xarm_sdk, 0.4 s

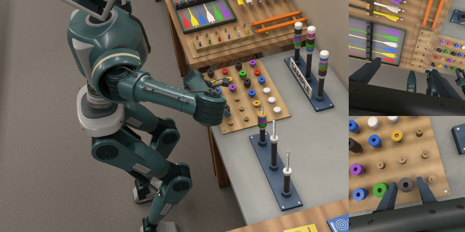R 382 -163 817, 48 1 -88, 0 -100 -2, 44. L 507 303 1176, 0 0 -100, 0 -100 0, 110. Base. Camera 139 -1327 2049, 3 70 -72, 97 -20 -16
right.set_servo_cartesian([381.7, -162.8, 817.2, -179.0, -28.5, -0.6])
right.set_gripper_position(338)
left.set_servo_cartesian([507.4, 302.7, 1176.2, 180.0, 0.0, 0.1])
left.set_gripper_position(850)
base.move(0.0, 0.0, 0.0)

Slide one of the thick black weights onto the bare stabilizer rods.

right.set_servo_cartesian([381.4, -162.5, 817.3, -179.0, -28.5, -0.6])
right.set_gripper_position(130)
left.set_servo_cartesian([507.6, 302.7, 1176.2, 180.0, 0.0, 0.1])
